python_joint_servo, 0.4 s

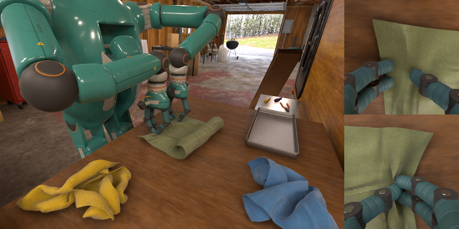R joints 62 34 -68 117 63 -95 -90, 312 -46 816, 0 0 -100, -100 -1 0, 0, tips 0 -8 144, 12 1 145, -12 1 146. L joints 93 44 -103 122 -105 62 101, 315 84 818, 0 0 -100, 100 1 0, 19, tips 0 19 145, 12 -17 147, -12 -17 147. Torso joints 483. Base. Camera 655 -511 1138, -47 78 -41, 85 53 3
right.servo_j([1.086, 0.595, -1.195, 2.050, 1.091, -1.660, -1.566])
right.gripper.move(0.000)
right.move_thumb(0.000, -0.008, 0.144)
right.move_index(0.012, 0.001, 0.145)
right.move_middle(-0.012, 0.001, 0.146)
left.servo_j([1.618, 0.760, -1.800, 2.121, -1.833, 1.089, 1.760])
left.gripper.move(0.019)
left.move_thumb(0.000, 0.019, 0.145)
left.move_index(0.012, -0.017, 0.147)
left.move_middle(-0.012, -0.017, 0.147)
torso.move(0.483)
base.move(0.000, 0.000, 0.000)

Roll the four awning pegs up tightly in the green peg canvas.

right.servo_j([1.084, 0.595, -1.199, 2.043, 1.091, -1.659, -1.571])
right.move_thumb(0.000, 0.018, 0.129)
right.move_index(0.012, -0.018, 0.134)
right.move_middle(-0.012, -0.018, 0.134)
left.servo_j([1.618, 0.760, -1.799, 2.124, -1.839, 1.091, 1.764])
left.gripper.move(0.026)
left.move_thumb(0.000, 0.023, 0.145)
left.move_index(0.012, -0.023, 0.146)
left.move_middle(-0.012, -0.024, 0.146)
